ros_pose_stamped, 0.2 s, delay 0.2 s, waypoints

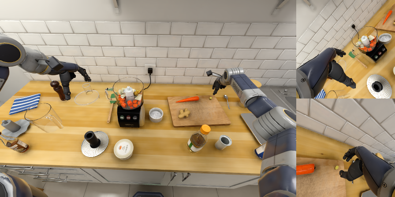R 728 -425 108, 0 0 -100, 92 -39 0, 40, tips 15 19 124, 24 75 125, 6 74 125, -10 40 66, -22 39 60. L 474 300 336, 1 0 -100, -97 26 0, 96, tips 15 12 123, 23 -106 124, 6 -106 125, -10 -40 66, -21 -39 60. Base. Head 2 46. Camera 115 3 655, 69 2 -72, 4 -100 0
right_pose: {position: {x: 0.7279, y: -0.4252, z: 0.1082}, orientation: {x: 0.833, y: 0.554, z: 0.000, w: 0.001}}
right_gripper: {position: 0.0401}
right_thumb: {thumb_x: 0.0148, thumb_y: 0.0194, thumb_z: 0.1239}
right_index: {index_x: 0.0238, index_y: 0.0746, index_z: 0.1252}
right_middle: {middle_x: 0.0064, middle_y: 0.0745, middle_z: 0.1252}
right_ring: {ring_x: -0.0098, ring_y: 0.0400, ring_z: 0.0658}
right_little: {little_x: -0.0217, little_y: 0.0387, little_z: 0.0597}
left_pose: {position: {x: 0.4741, y: 0.2997, z: 0.3356}, orientation: {x: -0.609, y: 0.793, z: 0.000, w: 0.003}}
left_gripper: {position: 0.0960}
left_thumb: {thumb_x: 0.0151, thumb_y: 0.0123, thumb_z: 0.1230}
left_index: {index_x: 0.0232, index_y: -0.1055, index_z: 0.1243}
left_middle: {middle_x: 0.0062, middle_y: -0.1062, middle_z: 0.1253}
left_ring: {ring_x: -0.0098, ring_y: -0.0400, ring_z: 0.0662}
left_little: {little_x: -0.0213, little_y: -0.0389, little_z: 0.0600}
base: {forward: 0.0000, left: 0.0000, turn_left: 0.000}
head: {pan: 0.035, tilt: 0.804}

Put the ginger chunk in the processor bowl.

right_pose: {position: {x: 0.7289, y: -0.4237, z: 0.0593}, orientation: {x: 0.833, y: 0.554, z: 0.000, w: 0.001}}
right_gripper: {position: 0.0402}
right_thumb: {thumb_x: 0.0149, thumb_y: 0.0192, thumb_z: 0.1239}
right_index: {index_x: 0.0238, index_y: 0.0746, index_z: 0.1251}
right_little: {little_x: -0.0215, little_y: 0.0386, little_z: 0.0596}
left_pose: {position: {x: 0.4744, y: 0.2996, z: 0.3355}, orientation: {x: -0.609, y: 0.793, z: 0.000, w: 0.003}}
left_thumb: {thumb_x: 0.0150, thumb_y: 0.0120, thumb_z: 0.1231}
left_index: {index_x: 0.0226, index_y: -0.1057, index_z: 0.1242}
left_ring: {ring_x: -0.0098, ring_y: -0.0401, ring_z: 0.0660}
left_little: {little_x: -0.0208, little_y: -0.0387, little_z: 0.0598}
base: {forward: 0.0007, left: -0.0003, turn_left: 0.000}
head: {pan: 0.037, tilt: 0.804}
